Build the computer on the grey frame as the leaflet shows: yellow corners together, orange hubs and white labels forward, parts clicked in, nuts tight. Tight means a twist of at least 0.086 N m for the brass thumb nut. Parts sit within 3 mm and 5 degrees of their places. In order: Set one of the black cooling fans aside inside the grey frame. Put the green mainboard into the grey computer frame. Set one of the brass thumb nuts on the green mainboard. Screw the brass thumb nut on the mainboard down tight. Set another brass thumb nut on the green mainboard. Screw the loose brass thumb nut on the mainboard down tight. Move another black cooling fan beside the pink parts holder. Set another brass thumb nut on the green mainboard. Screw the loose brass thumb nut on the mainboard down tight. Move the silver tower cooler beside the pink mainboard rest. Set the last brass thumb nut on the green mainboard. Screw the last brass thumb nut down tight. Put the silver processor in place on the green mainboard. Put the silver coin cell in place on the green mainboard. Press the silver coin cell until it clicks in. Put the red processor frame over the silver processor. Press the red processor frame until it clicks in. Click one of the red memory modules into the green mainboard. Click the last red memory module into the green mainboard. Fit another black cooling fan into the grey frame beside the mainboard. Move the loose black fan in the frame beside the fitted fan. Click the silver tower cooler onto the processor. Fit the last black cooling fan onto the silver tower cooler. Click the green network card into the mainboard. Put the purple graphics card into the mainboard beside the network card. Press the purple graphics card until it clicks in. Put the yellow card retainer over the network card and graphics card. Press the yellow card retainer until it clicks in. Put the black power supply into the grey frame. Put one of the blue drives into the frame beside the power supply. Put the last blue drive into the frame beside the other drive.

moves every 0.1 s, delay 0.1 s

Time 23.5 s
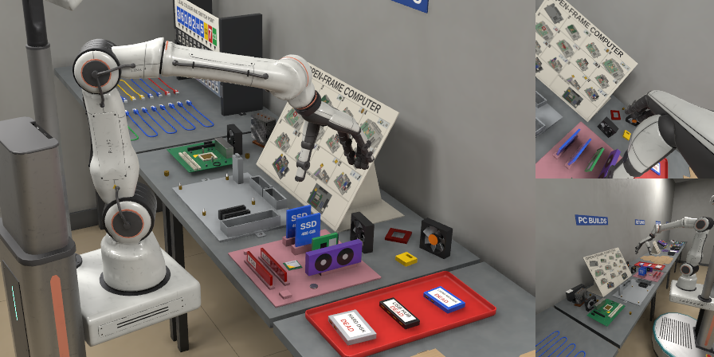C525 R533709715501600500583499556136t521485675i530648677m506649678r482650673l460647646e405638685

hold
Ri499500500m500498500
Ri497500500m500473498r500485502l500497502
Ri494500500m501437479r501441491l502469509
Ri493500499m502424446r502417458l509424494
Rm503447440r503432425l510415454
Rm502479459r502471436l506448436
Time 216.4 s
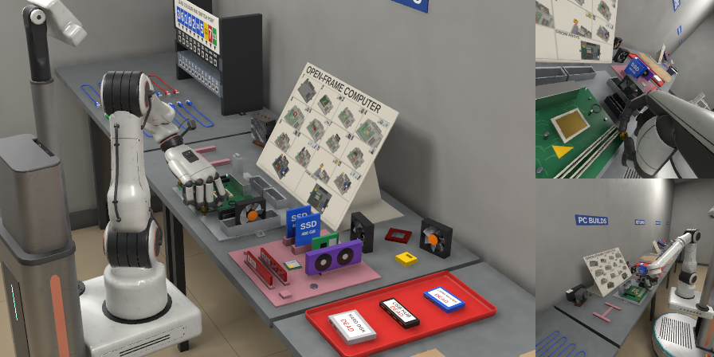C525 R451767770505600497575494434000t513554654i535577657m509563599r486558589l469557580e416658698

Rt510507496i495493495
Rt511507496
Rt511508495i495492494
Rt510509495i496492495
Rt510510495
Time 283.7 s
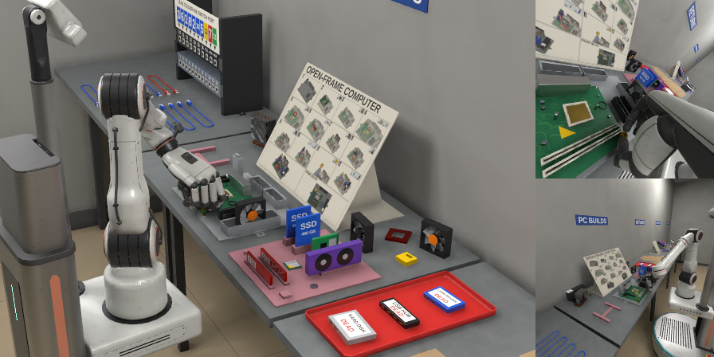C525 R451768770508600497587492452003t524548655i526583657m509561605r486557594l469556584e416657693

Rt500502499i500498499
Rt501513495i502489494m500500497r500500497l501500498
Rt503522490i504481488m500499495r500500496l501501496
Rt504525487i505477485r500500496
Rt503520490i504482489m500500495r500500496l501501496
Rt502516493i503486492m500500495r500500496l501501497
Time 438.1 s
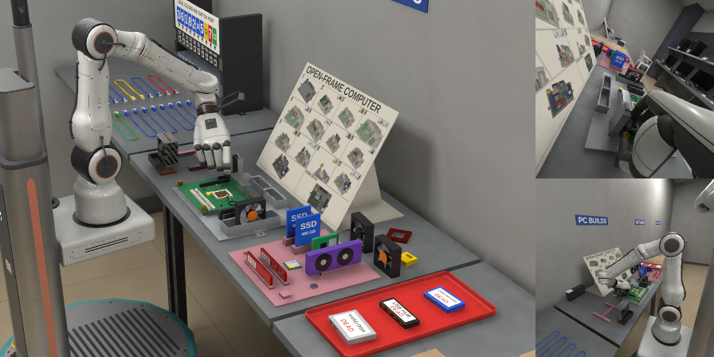C525 R465768828516598489509487401006t524547653i525586656m509564589r486561580l468559573e376657811

R497498500498512509500
R497498500498510507500
R496498500498508505500
Rm500500501l501500501
R499499499
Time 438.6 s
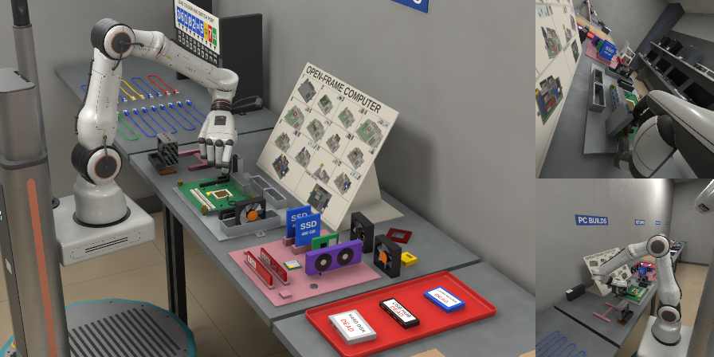C525 R464767828500599484494484402006t524547653i525585656m509564589r486561580l468559573e387659818

Rt500499500i500502500m500498507r500499502l501497504
R500500499500500500500t500499501m500499508r500495505l501499503
Rt500502502i500498501m500498514r500496513l501497511
Rt500505501i500496501r500498511l501498509
Ri500496500
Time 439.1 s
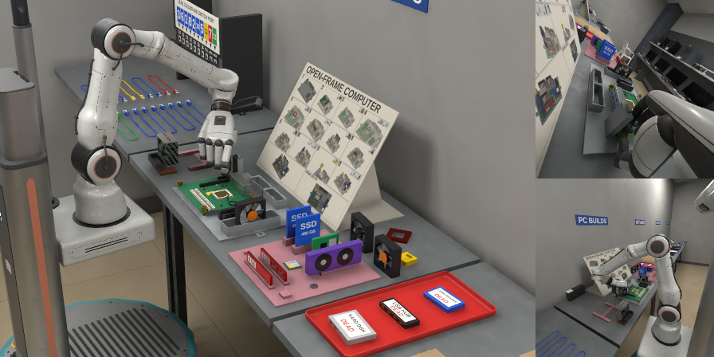C525 R464767828500599483494483402004t524548655i525585656m509562602r486556590l469556581e388660819

Rt500499500i501495500
Rt500500499i500499499
Rt501504498i501497498m500500499r500501499l501501499
Rt501508497i501494497m500499495r500500496l501501496
Rt501510496i501492496r500500496
Ri501493497m500500495r500500496l501501496
Ri501493497m500500495r500500496l501501496
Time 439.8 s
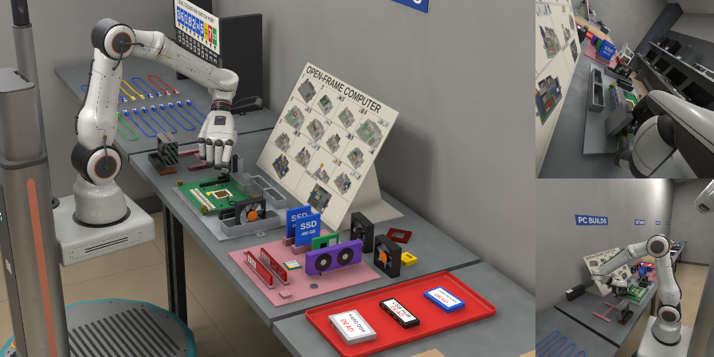C525 R464767828500599483494483402000t524549654i526581656m509561601r486557590l470556581e388660819

Rr500501496
Rm500500496r500501496l500501497
Rm500500496r500501496l500501497
hold
Rm500501496r500501496l500501497
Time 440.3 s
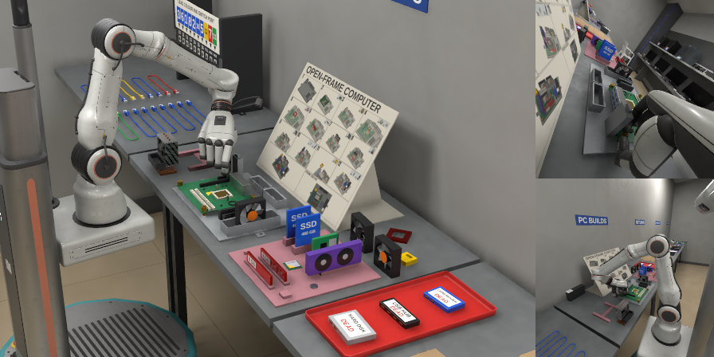C525 R464767828500599483494483402000t524550654i526581656m509561594r486558584l470558576e388660819

hold
hold
Rm500502498r499502499l500501499
hold
hold
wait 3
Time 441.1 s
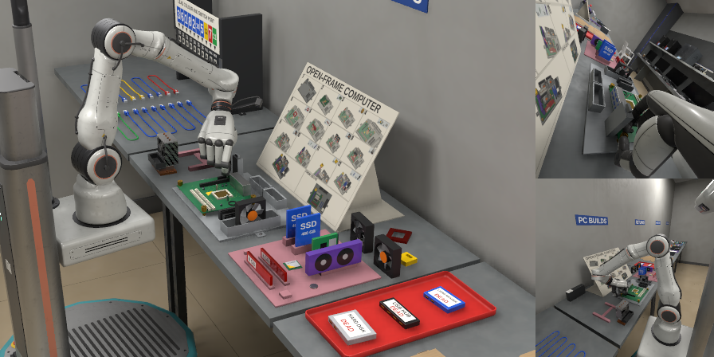C525 R464767828500599483494483402001t524550654i526581656m509564589r486560580l469560573e388660819

Rt501504498i501496498m500500502r500500501l500500501
Rt500496500i500504500m500500503r500499503l500499502
Rt498495500i501505500m500499504r500499504l501499503
Rt494498500i506503500m500499504l501499503
Rt489502500i510498500r500500503
Rt488506500i511494500m500500502l500500502
Rt492506500i507494500m500500502r500499502
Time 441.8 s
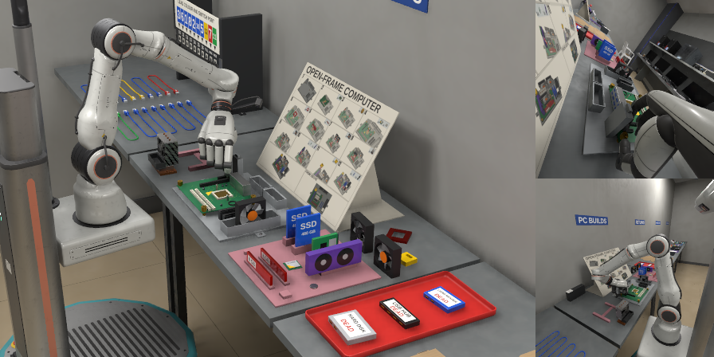C525 R464767828500599483494483402006t518546654i532585656m509563594r486559584l469559576e388660819

Rt500507499i501493499
Rt506509498i495491497m500500502r500500502l501500501
Rt508511497i493489495
Rt508507498i495493496
Rt509506498m500500501l500500501
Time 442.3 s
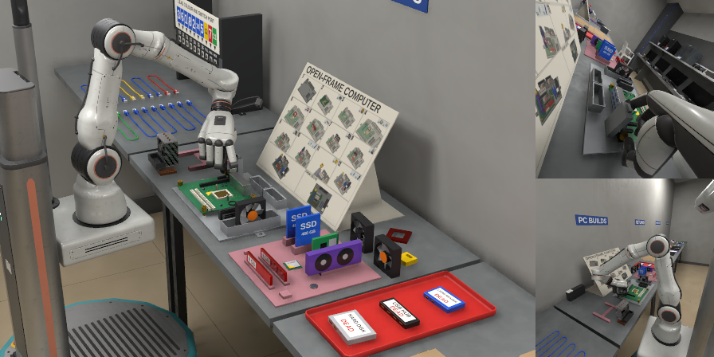C525 R464767828500599483494483402000t513555654i536576655m509563597r486559587l469559578e388660819

Rt509506497i496494496
Rt509507497i495494496
Rt510507496i495494496r500500501
Rt511507495i495493495
Rt511508495i496493495
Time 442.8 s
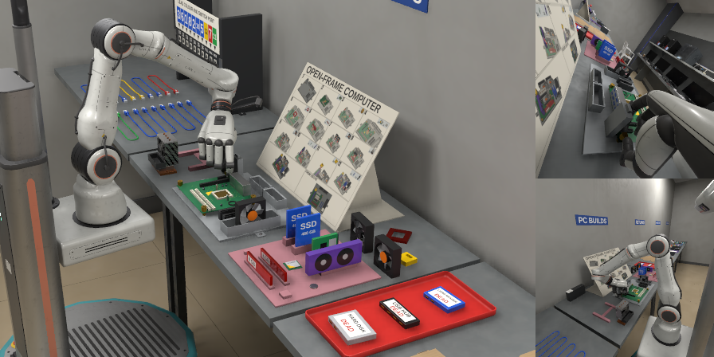C525 R464767828500599483494483402000t516552655i532578656m509563598r486559588l469559579e388660818

Rt510509495
Rt508510495m500500501
Rt503499500i499502500
Rt502496500i499505500
Rt501495500i499505500
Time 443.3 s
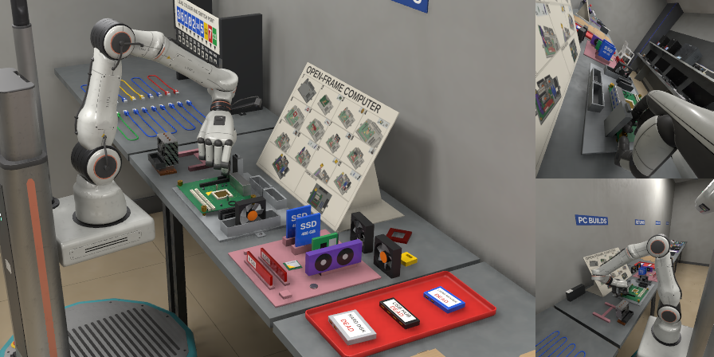C525 R463767828500599483494483402001t524550654i526581656m509563599r486559588l469559579e387660818

Rt497497500i503503500
Rt490501500i508499500
Rt487505500i512496500
Rt488506500i510494500
Rt495507499i504493499
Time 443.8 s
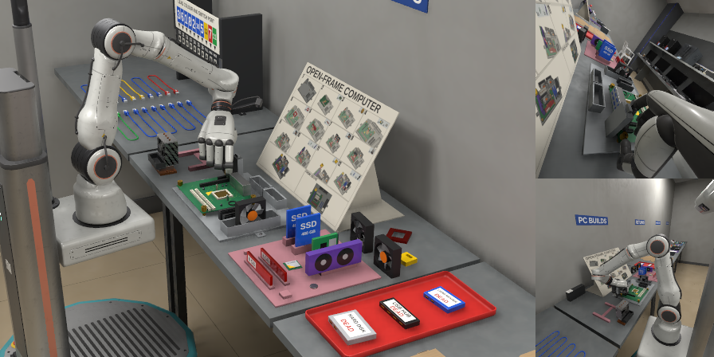C525 R464767828500599483494483402004t516547654i534584656m509563599r486559588l469559579e388660819

Rt503509498i497491497
Rt508511497i493490496
Rt509507499
Rt509506498
Rt509506497
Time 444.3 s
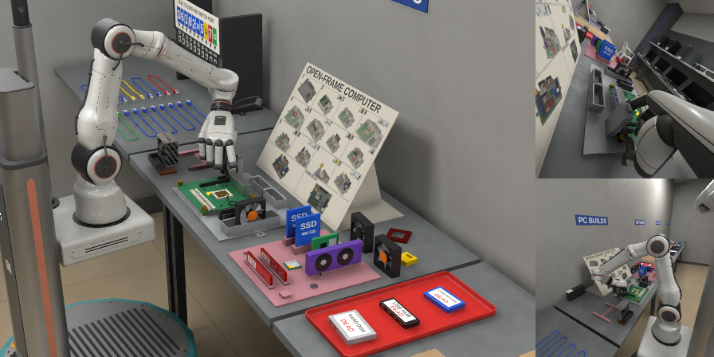C525 R464767828500599483494483402000t513555655i535576656m509563599r486559588l469559579e388660819

Rt509506496i496494496
Rt509507496i495494496
Rt510507495i495494495
Rt510508495i496493495
Rt510509495i497492495
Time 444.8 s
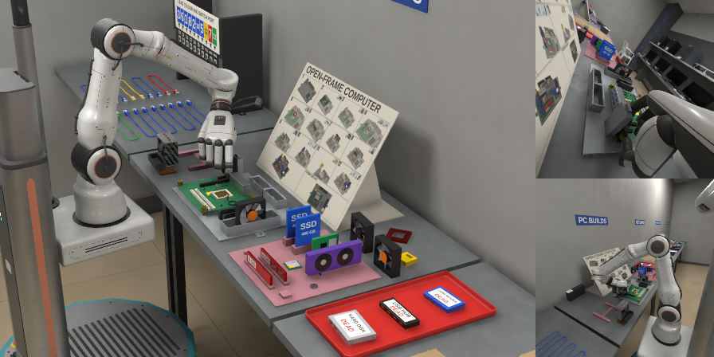C525 R464767828500599483494483402000t518552655i531579656m509563599r486559588l469559579e388660818

Rt509510495
Rt504500500i498501500
Rt503497500i499504500
Rt502495500i499506500
Rt500497500i501504500
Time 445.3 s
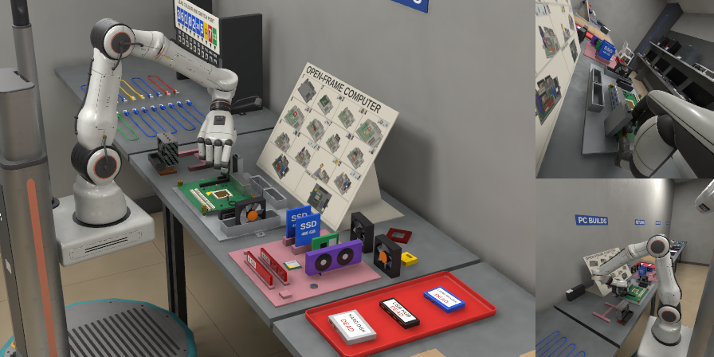C525 R463767828500599483494483402003t524548655i526582656m509563599r486559588l469559579e387660818

Rt493499500i506501500
Rt488503500i511496500
Rt487506500i512494500
Rt492507499i507494499
Rt500508498i500493498
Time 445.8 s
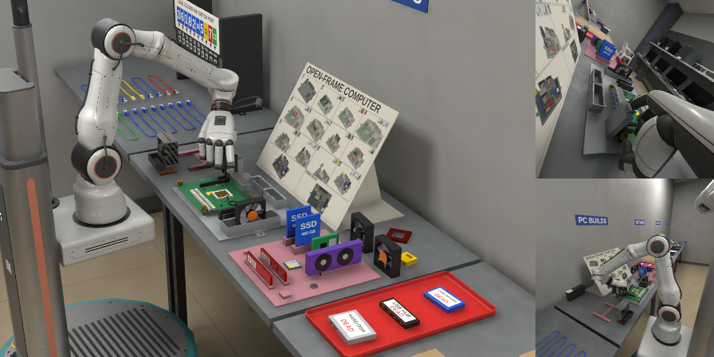C525 R464767828500599483494483402003t513548655i537582656m509563599r486559588l469559579e388660819

Rt506510498i494490497
Rt508511497i493489496
Rt509507498i495493497
Rt510506497
Rt511506497i496494496
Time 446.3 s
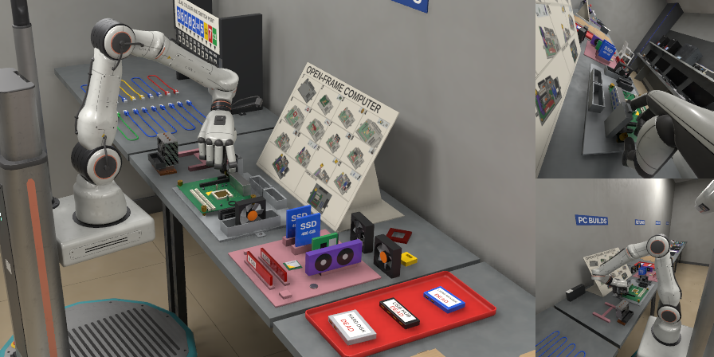C525 R464767828500599483494484402000t512555654i535576656m509563599r486559588l469559579e388660818

Rt512506496i496494495
Rt512507496i496494495
Rt511508495i495493495
Rt511509496i496493496
Rt510510495
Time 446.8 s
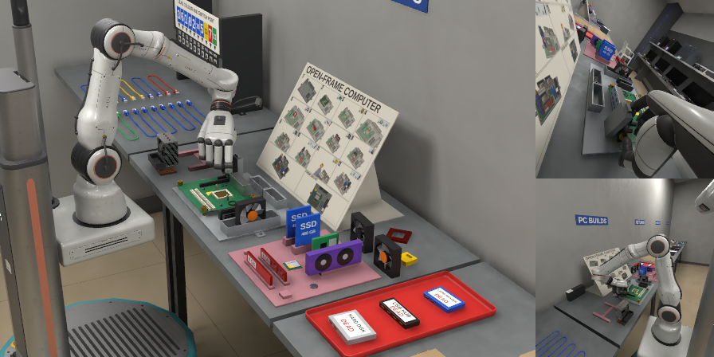C525 R463767828500599483494483402000t518551655i530579656m509563599r486559588l469559579e387660818

hold
Rt503498499i499503500
Rt502495499i499506500
Rt501495500i499505500
Rt495498500i503502500
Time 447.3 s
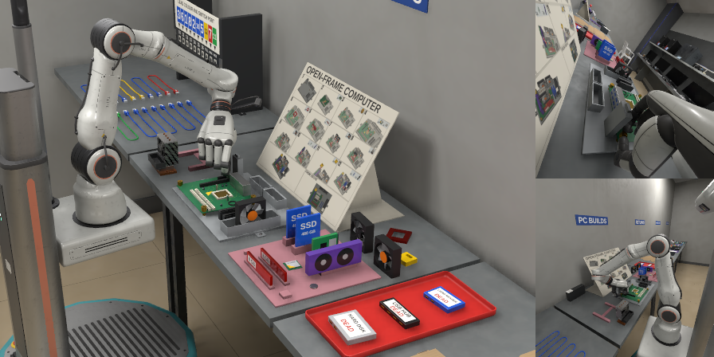C525 R464767828500599483494483402004t525548654i526583656m509563599r486559588l469559579e387660818

Rt489502500i509498500
Rt486505500i512495500
Rt490507500i509494500
Rt497507499i502493499
Rt505509498i497491497
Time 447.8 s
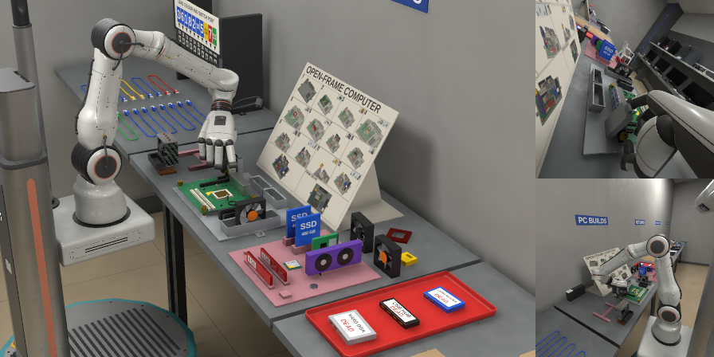C525 R464767828500599483494483402000t511550654i538581656m509563599r486559588l469559579e388660819

Rt508510497i494490496
Rt509507499
Rt509506498i495494497
Rt510506497i495494496
Rt510507496i495494495
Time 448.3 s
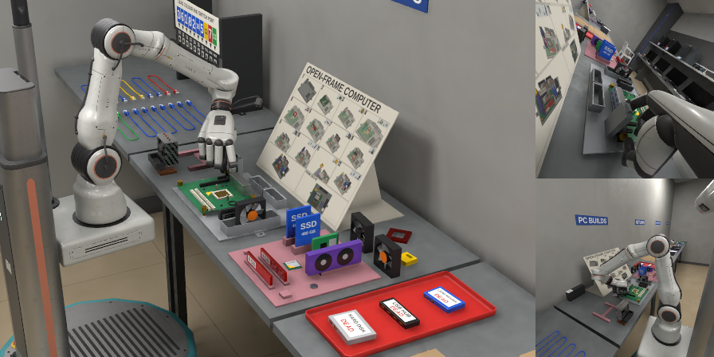C525 R464767828500599484494484402000t513554655i536576656m509563599r486559588l469559579e388660818

Rt511507496i495493495
Rt512508496i496493495
Rt512509495i497492495
Rt510510495i498492495
Rt509511495
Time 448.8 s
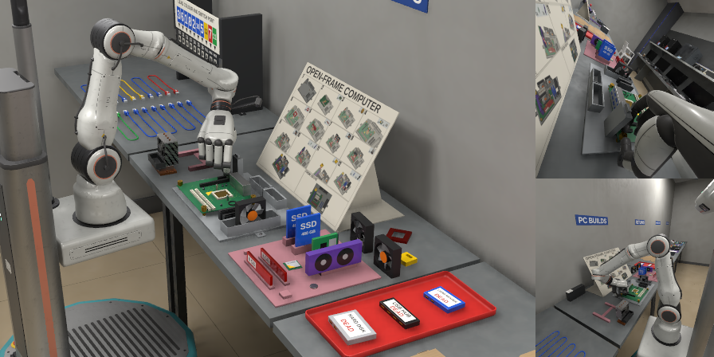C525 R463767828500599484494484402000t519550655i529580656m509563599r486559588l469559579e387659818

Rt504500499i498502500
R502500499t503497499i499504500
Rt502495499i500505499
Rt498497500i502503500
Rt491500500i507500500
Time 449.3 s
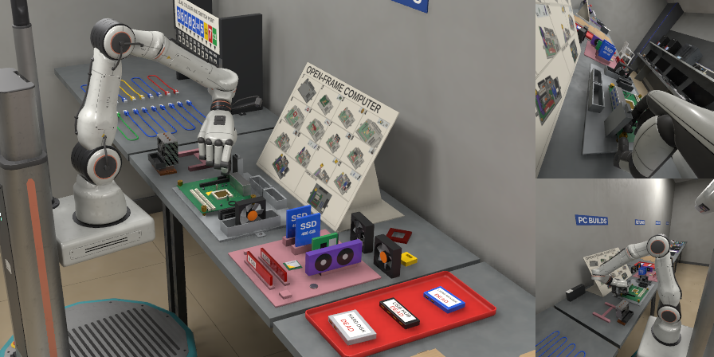C525 R464767828500599483494484402006t525546654i526584656m509563599r486559588l469559579e387660818

Rt487504500i511496500
Rt488506500i511494500
Rt494507500i505494500
Rt502509499i499492498
Rt507511497i494490496
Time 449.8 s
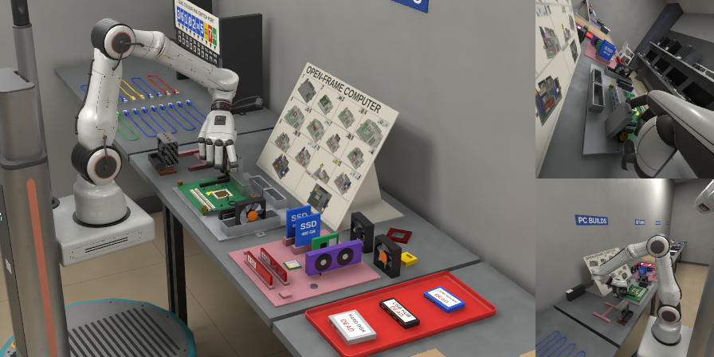C525 R464767828500599483494483402000t510551654i539580656m509563599r486559588l469559579e388660818

Rt508510497i494490496
Rt509506498i495494497
Rt510506497
Rt510506496i495494495
Rt511507496
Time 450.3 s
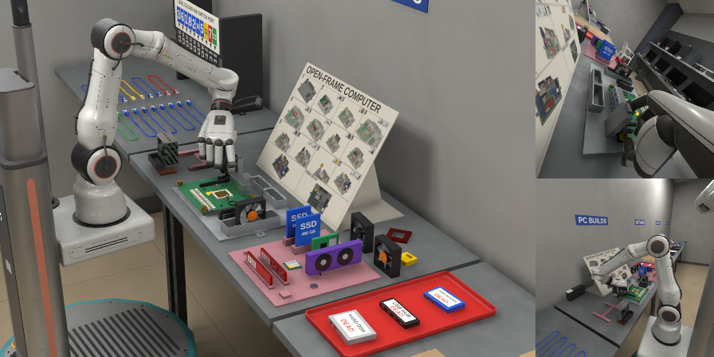C525 R464767828500599483494483402000t513553655i535577657m509563599r486559588l469559579e388660818

Rt511508495i496493495
Rt511509495i496493495
Rt510510495
Rt509510495
Rt508511495i500492496
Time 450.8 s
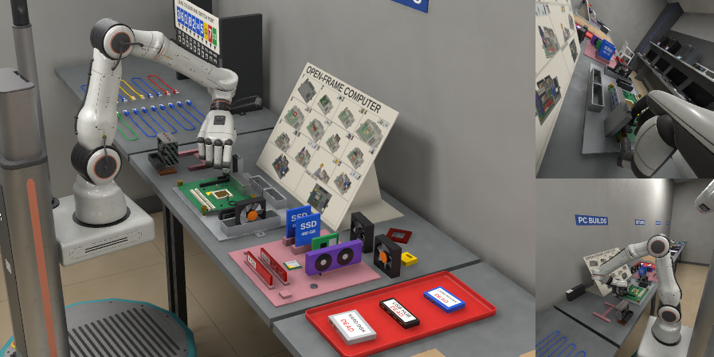C525 R463767828500599484494484402000t520550655i528580656m509563599r486559588l469559579e387659818

Rt504498499i498503500
Rt503495499i498506500
Rt501496500i500505500
Rt495498500i505502500
Rt488502500i510498500
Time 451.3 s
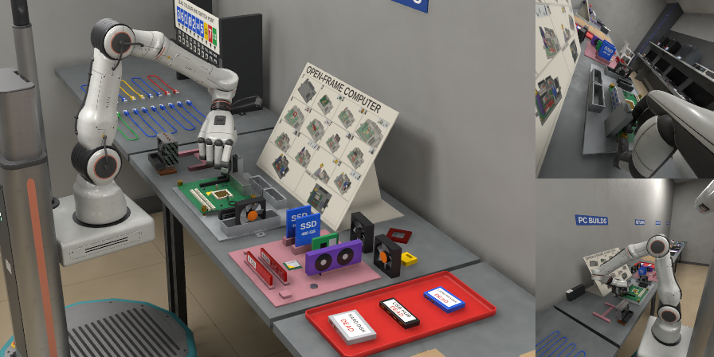C525 R464767828500599483494483402007t525546654i526585656m509563599r486559588l469559579e388660818

Rt487506500i512495500
Rt491507500i508494500
Rt499508499i501493498
Rt505510498i495490497
Rt508511497i493489496
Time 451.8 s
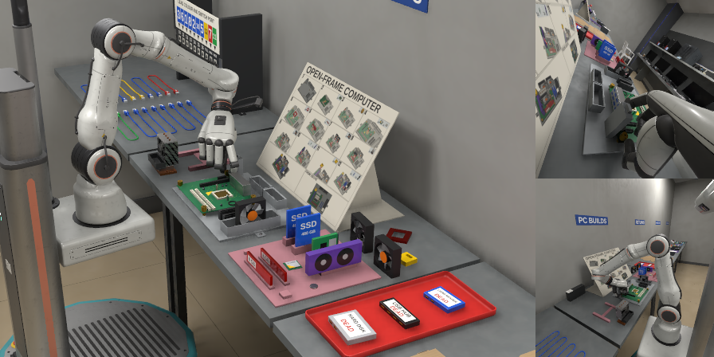C525 R464767828500599483494483402000t511553654i539579656m509563599r486559588l469559579e388660818

Rt509507498i495493497
hold
Rt510506497i496494496
Rt512506496
Rt512507495i495494495
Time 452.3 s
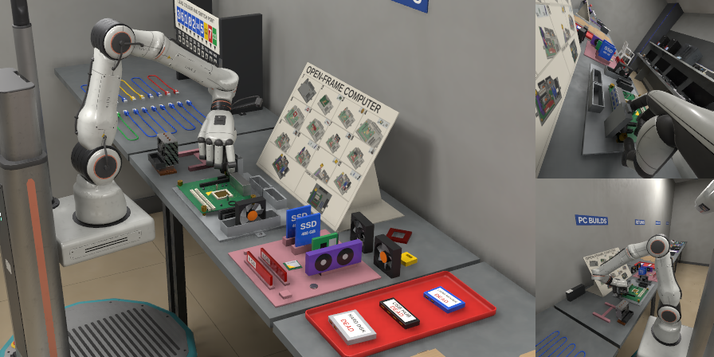C525 R464767828500599483494484402000t512554655i534576656m509563599r486559588l469559579e388660818

Rt513508495
Rt513509495i496493495
hold
Rt508511494i499492496
Rt504499499i499503501
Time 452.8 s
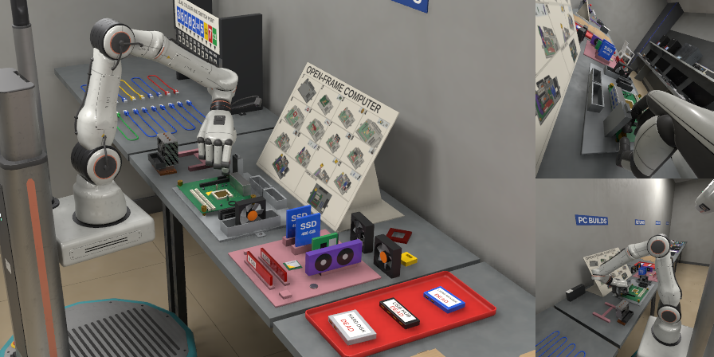C525 R463767828500599484494484402000t522550655i527579656m509563599r486559588l469559579e387659818

Rt503496499i499506500
Rt502495499i499506500
Rt496497500i502503500
Rt490501500i508499500
Rt486505500i512496500
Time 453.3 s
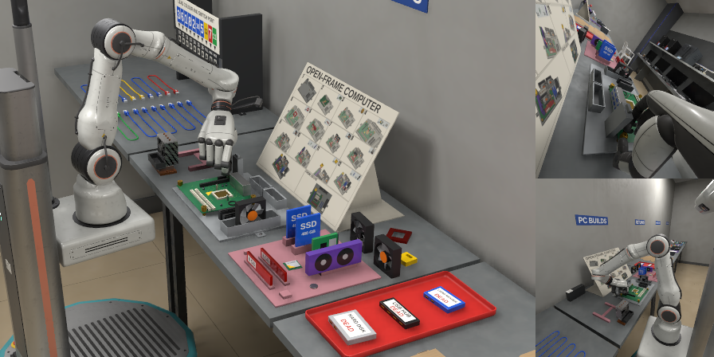C525 R464767828500599483494483402008t524545654i526585656m509563599r486559588l469559579e388660818

Rt488507500i510494500
Rt496507499i504493499
Rt504509499i498491498
Rt508511497i494490496
Rt509507499
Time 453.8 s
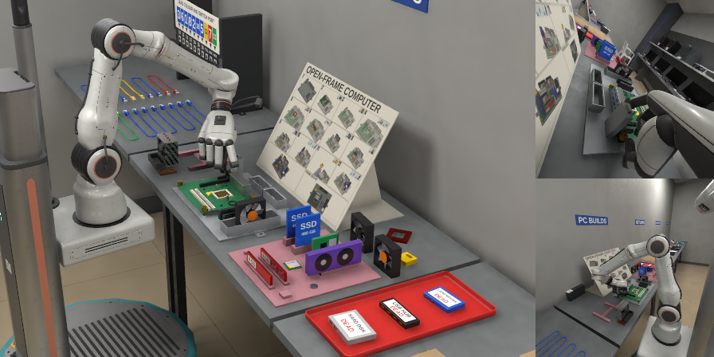C525 R464767828500599483494483402000t511554654i538577655m509563599r486559588l469559579e388660818

Rt509506498i495494497
Rt510506497
Rt510506496i495494495
Rt511507496
Rt511508496i495493495
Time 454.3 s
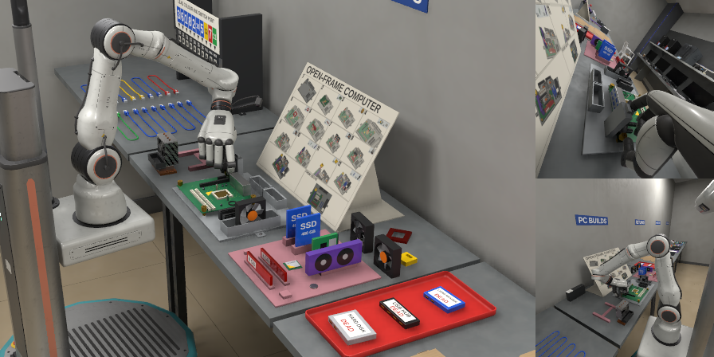C525 R464767828500599484494484402000t514553655i534577657m509563599r486559588l469559579e387659818

Rt512509495i496493495
hold
Rt510511495i499492496
Rt505500499i498502500
Rt503497499i498504500
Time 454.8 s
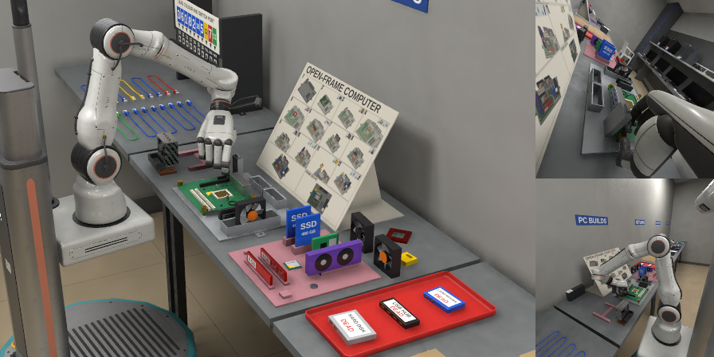C525 R463767828500599484494484402000t522550655i527580656m509563599r486559588l469559579e387659818

Rt502495499i499506500
Rt499497499i501504500
Rt493499500i506501500
Rt488503500i511497500
Rt487506500i512494500
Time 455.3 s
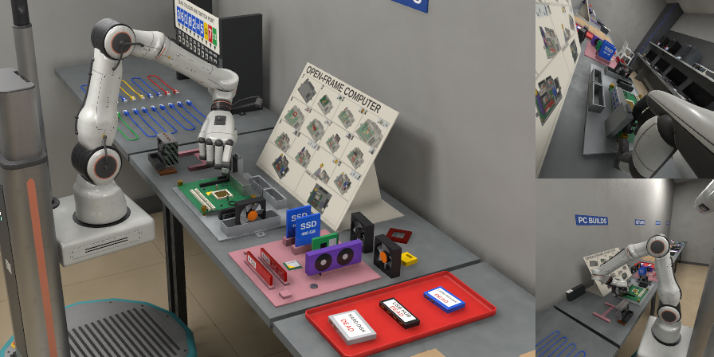C525 R464767828500599483494483402007t522545654i528586656m509563599r486559588l469559579e388660818

Rt492507500i507494500
Rt500508499i500492498
Rt506510498i494490497
Rt508511497i493489496
Rt509507498i496494497
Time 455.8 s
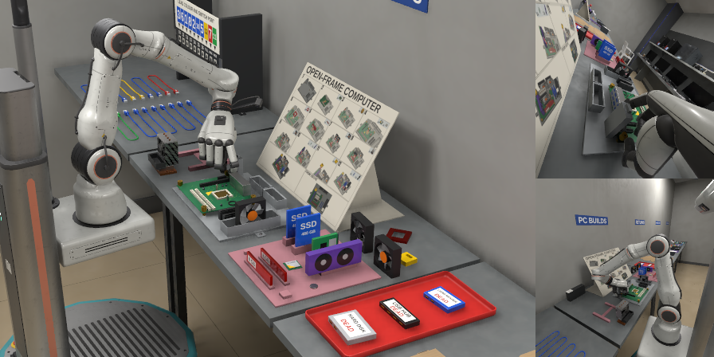C525 R464767828500599483494483402000t512554654i537575655m509563599r486559588l469559579e388660819

Ri496494496
Rt510506497i495494496
Rt511506496i495494495
Rt512507496i495493495
Rt511508495i495493495
